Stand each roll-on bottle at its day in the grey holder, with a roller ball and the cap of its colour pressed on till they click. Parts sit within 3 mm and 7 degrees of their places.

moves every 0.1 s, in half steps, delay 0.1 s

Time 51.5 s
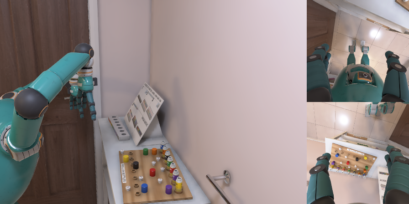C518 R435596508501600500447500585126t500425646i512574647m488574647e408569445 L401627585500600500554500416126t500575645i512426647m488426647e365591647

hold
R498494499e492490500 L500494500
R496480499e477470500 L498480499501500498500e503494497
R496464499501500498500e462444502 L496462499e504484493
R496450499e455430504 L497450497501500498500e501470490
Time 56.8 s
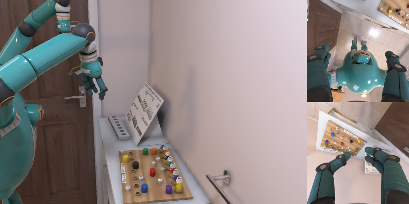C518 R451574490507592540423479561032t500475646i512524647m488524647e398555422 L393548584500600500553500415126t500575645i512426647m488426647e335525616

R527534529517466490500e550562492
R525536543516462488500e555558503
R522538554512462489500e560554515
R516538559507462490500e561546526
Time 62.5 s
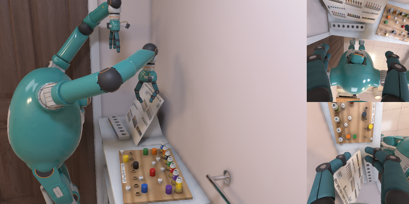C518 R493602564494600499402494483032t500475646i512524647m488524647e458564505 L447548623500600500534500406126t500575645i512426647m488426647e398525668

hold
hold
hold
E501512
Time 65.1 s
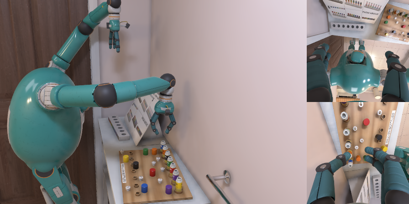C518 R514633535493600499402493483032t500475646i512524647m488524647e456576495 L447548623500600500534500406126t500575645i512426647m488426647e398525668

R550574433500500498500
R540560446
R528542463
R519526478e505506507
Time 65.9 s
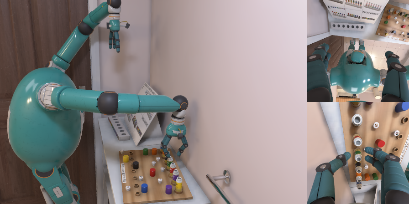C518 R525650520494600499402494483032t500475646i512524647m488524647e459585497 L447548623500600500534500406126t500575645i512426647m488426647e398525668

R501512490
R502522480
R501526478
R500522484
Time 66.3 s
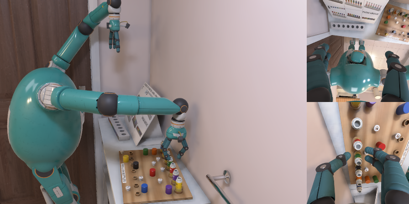C518 R525654517494600499402494483032t500475646i512524647m488524647e459586496 L447548623500600500534500406126t500575645i512426647m488426647e398525668

R501524490
R500530498
R500536500
R500538500502500500500t500501500
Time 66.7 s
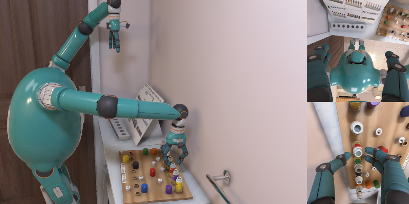C518 R525659515494600499402494483032t500475646i512524647m488524647e459588496 L447548623500600500534500406126t500575645i512426647m488426647e398525668

R500530500t500505498i500496499m500496499
R500520502500500500500t500503500i500498500m500498500
R500510502t500506499i500496499m500496499
Rt500499500i500501500m500501500
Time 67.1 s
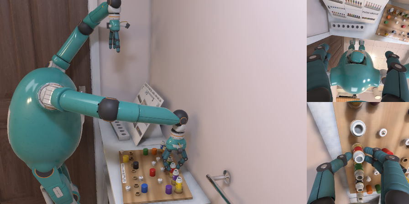C518 R526665516494600499402494483027t500478645i512522646m488522646e459591496 L447548623500600500534500406126t500575645i512426647m488426647e398525668

Rt500499500i500500501m500500501
Rt500503501i500497501m500497501
Rt500504500i500496500m500496500
Rt500504501i500494500m500494500
Rt500500501i500494500m500494500
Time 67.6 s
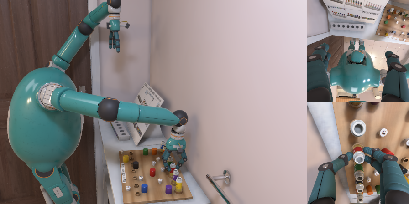C518 R526665516494600499402494483021t500481645i512519647m488519647e459591496 L447548623500600500534500406126t500575645i512426647m488426647e398525668

Rt500499500i500499500m500495500
Rt500505498i500497499m500498499
Rt500512495i500493497m500495497
Rt500517494i500489496m500491496
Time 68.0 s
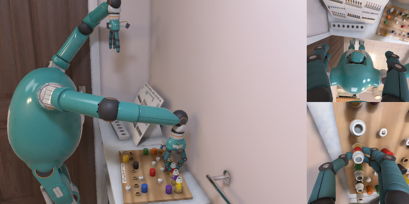C518 R525665516494600499402494483019t500480646i512517647m488516647e459591496 L447548623500600500534500406126t500575645i512426647m488426647e398525668

Rt500513495i500490496m500492497
R500496500
R500478500t500511496
R498454502
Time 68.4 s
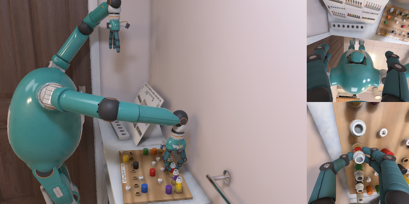C518 R525664515494600499402494483017t500483645i512517647m488516646e459590496 L447548623500600500534500406126t500575645i512426647m488426647e398525668

R488426515
R474412533500498500500
R450430563
R430464587500498502500t500513495i500489496m500491497
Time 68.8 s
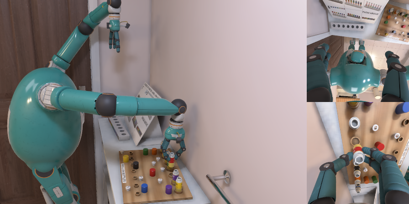C518 R523651519494600499402494482017t500483645i512517647m488516646e457585494 L447548623500600500534500406126t500575645i512426647m488426647e398525668

R420488600500496502500t500514494i500488495m500490496
R418496603t500516494i500487495m500488496e498484502
R415500605500498502500
R415500605500496502500
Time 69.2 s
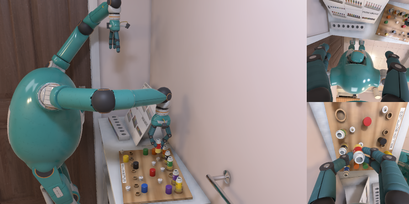C518 R507646539494600498402494480016t500483645i512517647m488515646e455580492 L447548623500600500534500406126t500575645i512426647m488426647e398525668

R415500605
R417498605502496500500
R421500608
R425500610502496502500e541500567
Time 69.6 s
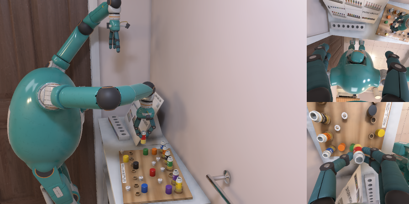C518 R489646562494600498403494478016t500483645i512517647m488515646e459580498 L447548623500600500534500406126t500575645i512426647m488426647e398525668

R431500613500496502500e543500583
R438500616500496502500e543504596
R444498620500496500500e538504607
R448502621500496500500e531506614
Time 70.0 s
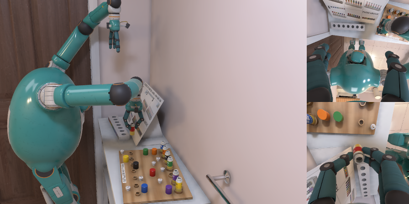C518 R475646587494600498403494475016t500483645i512517647m488515646e468580515 L447548623500600500534500406126t500575645i512426647m488426647e398525668

R450498623502496500500
R450500621502496500500
R450500621502496500500
R450500623500496500500
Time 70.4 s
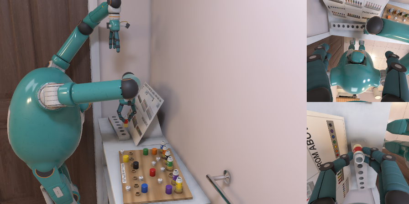C518 R464646614494600498404494472016t500483645i512517647m488515646e473582541 L447548623500600500534500406126t500575645i512426647m488426647e398525668

R448500623500496500500
R448500623502496500500
R450500623502496500500
R450500623
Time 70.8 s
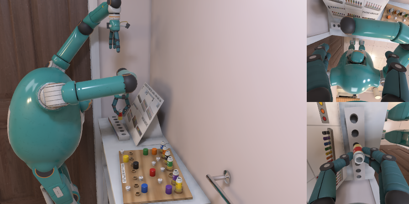C518 R451646644493600497405493469016t500483645i512517647m488515646e466583576 L447548623500600500534500406126t500575645i512426647m488426647e398525668

R450500623502498498500
R452500623502496498500
R454504618
R458514606502498498500
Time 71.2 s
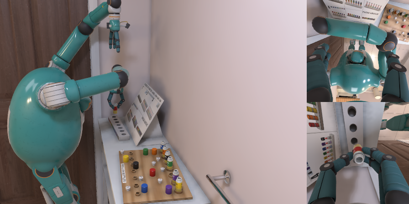C518 R442646667494600497406493467016t500483645i512517647m488515646e454584595 L447548623500600500534500406126t500575645i512426647m488426647e398525668

R469538575502498498500
R483558546
R495554522502498500500
R501536508
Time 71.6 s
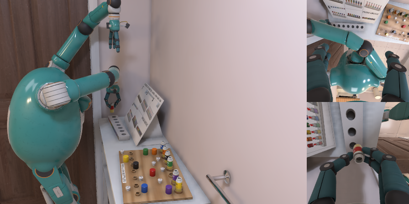C518 R434654684494600497406493466016t500483645i512517647m488515646e436590611 L447548623500600500534500406126t500575645i512426647m488426647e398525668

R502518502
hold
hold
hold
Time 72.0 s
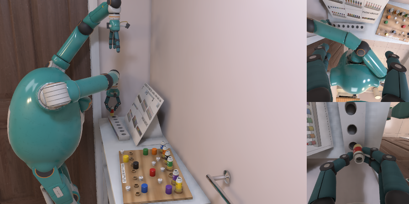C518 R434659685494600498406493465016t500483645i512517647m488515646e434593612 L447548623500600500534500406126t500575645i512426647m488426647e398525668

R510500501
R516500502
R516500504
R512500503
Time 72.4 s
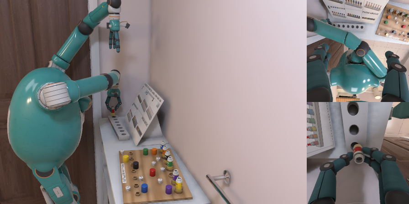C518 R436659685494600498406493465016t500483645i512517647m488515646e434594613 L447548623500600500534500406126t500575645i512426647m488426647e398525668

R506506503
R502512502
R500518500
R500520500
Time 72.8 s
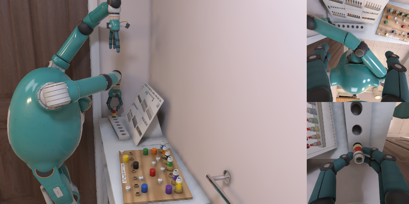C518 R438660686494600498406493465016t500483645i512517647m488515646e432595613 L447548623500600500534500406126t500575645i512426647m488426647e398525668

R500522500
R500524500
R500520500
R500514500
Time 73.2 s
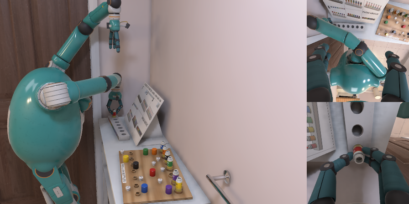C518 R438665686494600498406493465016t500483645i512517647m488515646e431598614 L447548623500600500534500406126t500575645i512426647m488426647e398525668

R500508500
hold
hold
Rt500512496i500490497m500491497
R500500500t500504499i500497499m500497499
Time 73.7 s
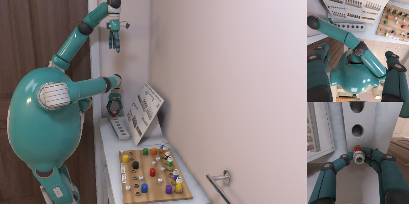C518 R438666686494600498406493465016t500483645i512517647m488515646e431599614 L447548623500600500534500406126t500575645i512426647m488426647e398525668

Rt500499500i500501500m500501500
R502500500t500498500i500502500m500502500
R502498500t500497500i500503500m500503500
R500494500t500496500i500504500m500504500
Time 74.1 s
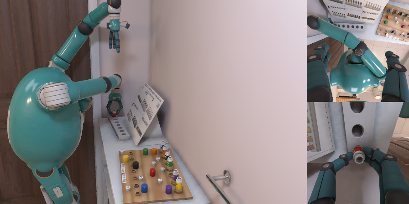C518 R438666686494600498406493465021t500481646i512519647m488517647e431598614 L447548623500600500534500406126t500575645i512426647m488426647e398525668

R500478500t500494500i500506500m500507500
R503460494i500504500
R511444471
R522440446500502500500
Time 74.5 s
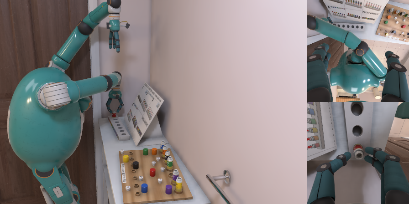C518 R438660685494600498406494465032t500475646i512525647m488524647e433596613 L447548623500600500534500406126t500575645i512426647m488426647e398525668

R536458416500504500500
R542482394500504502500
R546498380500504502500
R546500378498504502500
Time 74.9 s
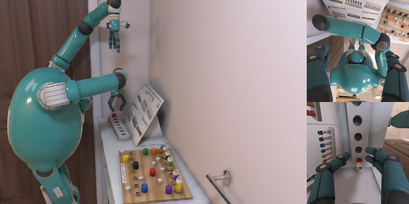C518 R446653666494600499406494467033t500474646i512525647m488525647e453588596 L447548623500600500534500406126t500575645i512426647m488426647e398525668

R548500379498504502500
R548500379498504502500
R550502377498506502500
R550502377
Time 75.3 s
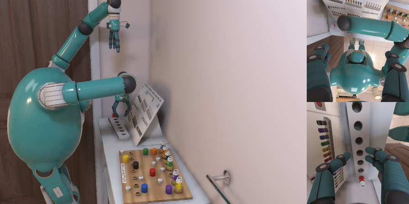C518 R456653640494600499405494471033t500474646i512525647m488525647e468585571 L447548623500600500534500406126t500575645i512426647m488426647e398525668

R548502379498504500500
R548502381500506500500
R548500381500506502500
R548500381498506502500
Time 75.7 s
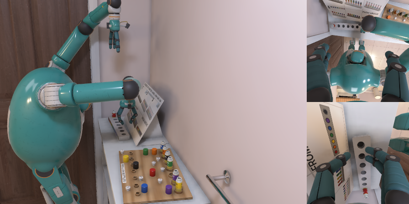C518 R466653614494600500403494474033t500474646i512525647m488525647e473584544 L447548623500600500534500406126t500575645i512426647m488426647e398525668

R548500381
R550500383498504500500
R559500388500506500500
R568500395500506500500
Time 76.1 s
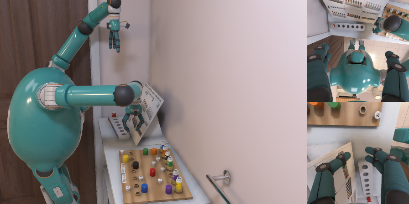C518 R477653588494600499403494478033t500474646i512525647m488525647e470583519 L447548623500600500534500406126t500575645i512426647m488426647e398525668

R585500409e474492443
R599502423498504500500e485496470
R610502434498504500500e497504492
R613502443500504500500
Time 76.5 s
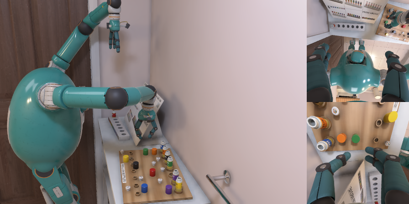C518 R496653569493600499402493481033t500474646i512525647m488525647e464583506 L447548623500600500534500406126t500575645i512426647m488426647e398525668

R600504451500504500500
R583504461
R557506474
R534508484
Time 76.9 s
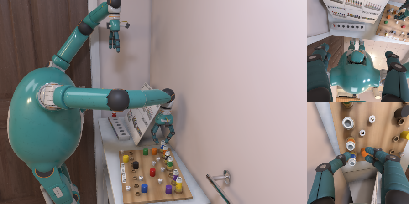C518 R516654558493600500402493483033t500474646i512525647m488525647e466585508 L447548623500600500534500406126t500575645i512426647m488426647e398525668

R517506492
hold
hold
hold
R502514502
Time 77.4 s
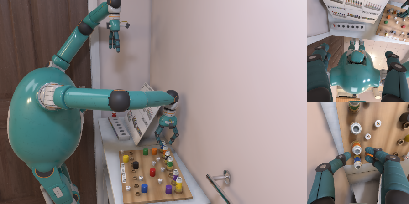C518 R519655557493600499402493483033t500474646i512525647m488525647e467586510 L447548623500600500534500406126t500575645i512426647m488426647e398525668

R504530502
R502540500
R502538500500500498500t500503500i500497500m500497500
R500532500t500505499i500496499m500496499
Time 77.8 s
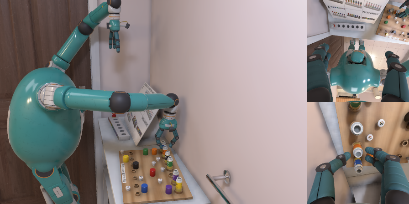C518 R519660557493600499402493483033t500474646i512525647m488525647e467589510 L447548623500600500534500406126t500575645i512426647m488426647e398525668

R500522502t500502500i500497500m500497500
R500510500
R500504500
hold
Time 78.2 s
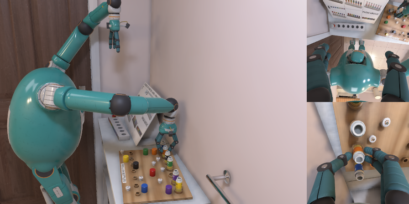C518 R519665557494600499402494483027t500477646i512522647m488522647e467591511 L447548623500600500534500406126t500575645i512426647m488426647e398525668

Rt500505500i500495500m500496500
Ri500494500m500495500
Rt500505500i500494500m500495500
Rt500501500i500494500m500495500
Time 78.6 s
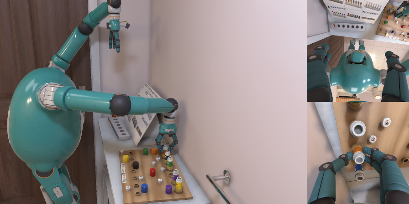C518 R519665557494600499402494483020t500481646i512518647m488518647e467591511 L447548623500600500534500406126t500575645i512426647m488426647e398525668

Rt500504499i500497499m500497499
Rt500510496i500493497m500494497
Rt500517493i500489495m500490496
Rt500517493i500488495m500489496
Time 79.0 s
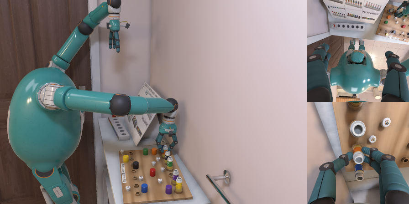C518 R519665557494600499402494483017t500482645i512516647m488516646e467591511 L447548623500600500534500406126t500575645i512426647m488426647e398525668

Rt500517493i500487495m500488496
R500500500
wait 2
R500480500
R498456502
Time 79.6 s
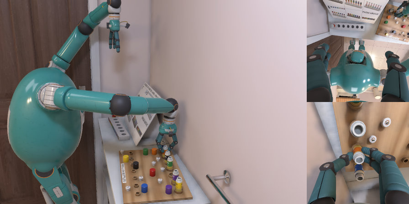C518 R519665557494600499402494483017t500483645i512516647m488516646e467591511 L447548623500600500534500406126t500575645i512426647m488426647e398525668

R483426508
R462412518
R432430530500498500500
R402462545500496502500
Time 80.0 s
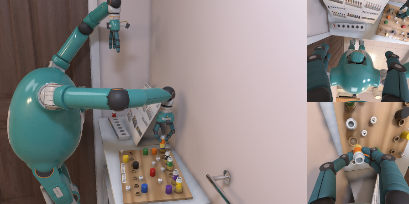C518 R514649560495600499402495483017t500483645i512516647m488516646e466585508 L447548623500600500534500406126t500575645i512426647m488426647e398525668

R387486553500496502500e489476489
R384494559500496502500
R391498570500496502500
R400502583500496502500
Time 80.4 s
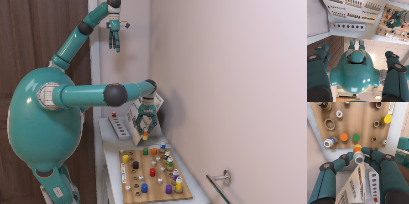C518 R490646572495600499402494480017t500483645i512516647m488516646e463579505 L447548623500600500534500406126t500575645i512426647m488426647e398525668

R418502601500496502500
R435500611500496502500
R444500618500494500500
R448500621e525500616
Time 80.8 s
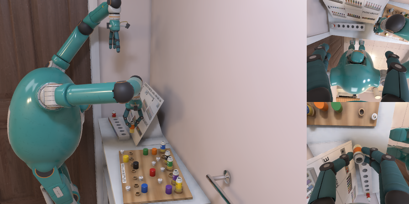C518 R474646594494600498403494477017t500483645i512516647m488516646e469580519 L447548623500600500534500406126t500575645i512426647m488426647e398525668

R450500621502496500500e516498621
R452500619502494500500
R452500619500494500500
R450498621500496500500
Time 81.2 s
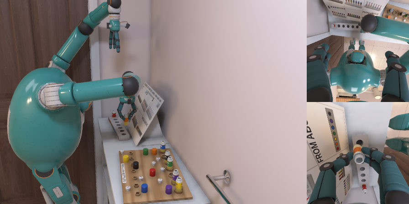C518 R462646624494600498404494473017t500483645i512516647m488516646e472581552 L447548623500600500534500406126t500575645i512426647m488426647e398525668

R450500621502496500500
R450500621502496500500
R452500621502496500500
R452502619502496500500
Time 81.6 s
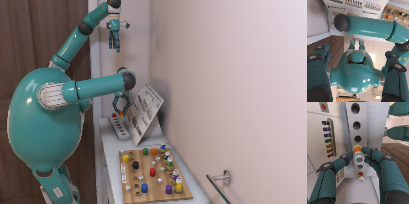C518 R451646650494600498405493470017t500483645i512516647m488516646e465582579 L447548623500600500534500406126t500575645i512426647m488426647e398525668

R455506614502496498500
R460514602502496498500
R471538573
R483558542502498500500
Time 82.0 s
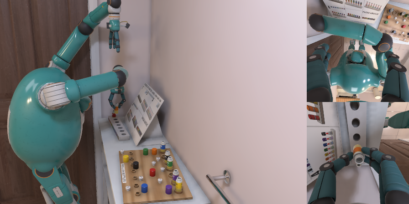C518 R443650672494600498406493468016t500483645i512516647m488516646e451586599 L447548623500600500534500406126t500575645i512426647m488426647e398525668

R494554519
R499536506
R502518500
hold
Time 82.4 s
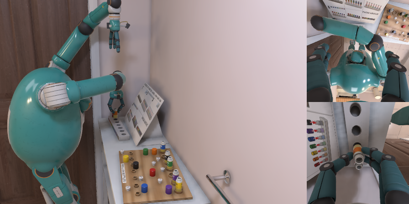C518 R442658674494600498406493467017t500483645i512516647m488516646e449591602 L447548623500600500534500406126t500575645i512426647m488426647e398525668

R500500500
L500500500
hold
R500504500
R500510498
R498516498
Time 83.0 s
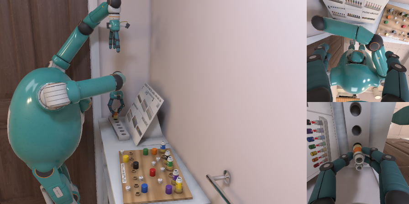C518 R442659674494600498406494467016t500483645i512516647m488516646e449591601 L447548623500600500534500406126t500575645i512426647m488426647e398525668

R500520500
R500524502
R500524500
R500520500
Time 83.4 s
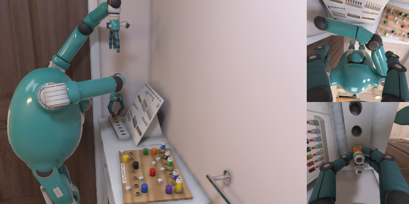C518 R442663674494600498406494467017t500483645i512516647m488516646e449594602 L447548623500600500534500406126t500575645i512426647m488426647e398525668

R500516500
hold
hold
hold
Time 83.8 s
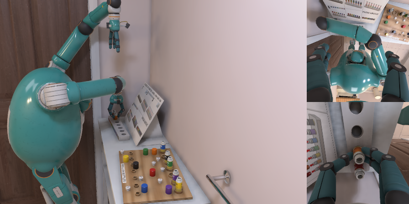C518 R442666674494600498406494467016t500483645i512516647m488516646e448595602 L447548623500600500534500406126t500575645i512426647m488426647e398525668

Rt500512495i500490496m500491497
R500500500t500504499i500497499m500497499
Rt500499500i500501500m500501500
R500500500t500498500i500502500m500502500
R500498500t500497500i500503500m500503500
R500494500t500496500i500504500m500504500
R500478498t500494500i500506500m500506500
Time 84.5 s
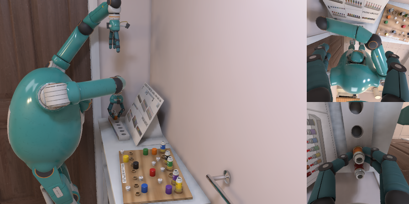C518 R442666674494600498406494467023t500479645i512519647m488519646e448595602 L447548623500600500534500406126t500575645i512426647m488426647e398525668

R503458492t500496500
R514444469
R525440442m500501500
R537460410498502500500
